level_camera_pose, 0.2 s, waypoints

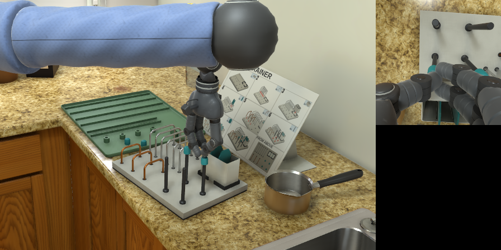R 72 673 1271, 0 100 1, -65 0 76, 0, tips 0 -6 174, 15 5 177, -15 5 177. Base. Camera 839, 2 43 90, 100 -4 0
R518668568500600501435500576000t500500500i500500500m500500500 B500500500

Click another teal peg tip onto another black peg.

R519672566500600500435500576000t500502499i500497498m500496498
